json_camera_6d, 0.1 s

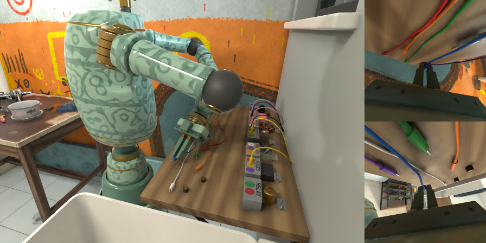R -16 113 718, -49 84 -22, 73 27 -63, 10. L 166 -97 1197, -6 33 94, -100 5 -8, 9. Base. Camera 433, 0 -92 -40
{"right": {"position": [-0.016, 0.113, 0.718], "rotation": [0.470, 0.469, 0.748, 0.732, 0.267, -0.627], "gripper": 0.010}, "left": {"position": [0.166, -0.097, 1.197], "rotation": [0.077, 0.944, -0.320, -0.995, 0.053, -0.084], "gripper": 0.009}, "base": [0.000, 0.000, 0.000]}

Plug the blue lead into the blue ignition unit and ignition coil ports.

{"right": {"position": [0.003, 0.067, 0.705], "rotation": [0.569, 0.380, 0.729, 0.698, 0.246, -0.673], "gripper": 0.000}, "left": {"position": [0.184, -0.142, 1.180], "rotation": [0.199, 0.894, -0.402, -0.978, 0.155, -0.138], "gripper": 0.000}, "base": [0.000, 0.000, 0.000]}
